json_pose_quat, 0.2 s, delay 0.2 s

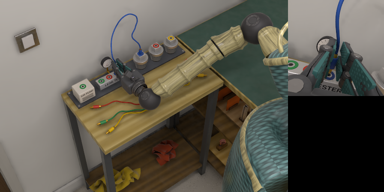R 808 302 89, 95 31 -2, 31 -95 2, 12. Camera -449 558 1389, 62 -18 -76, -31 -95 -2
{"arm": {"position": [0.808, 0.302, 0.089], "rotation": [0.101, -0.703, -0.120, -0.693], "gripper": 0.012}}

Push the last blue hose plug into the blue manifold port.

{"arm": {"position": [0.808, 0.302, 0.079], "gripper": 0.000}}
